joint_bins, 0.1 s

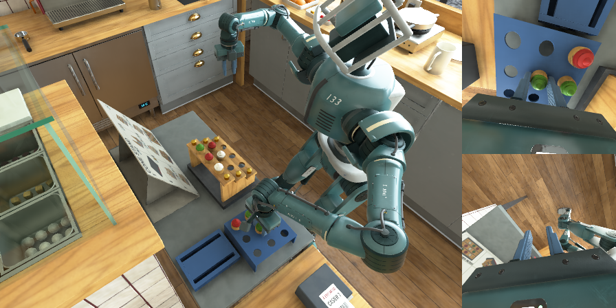R joints 112 88 -95 121 -81 104 -60, 332 -394 218, 1 0 -100, -100 -7 -1, 29. L joints 102 60 -115 119 88 -74 79, 389 256 75, 0 0 -100, 36 -93 0, 32. Torso joints 415. Base. Camera 574 653 966, -14 -62 -77, -97 24 -1

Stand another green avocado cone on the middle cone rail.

128 128 128 128 128 128 128 67 132 129 131 129 132 123 127 73 128 128 128 128
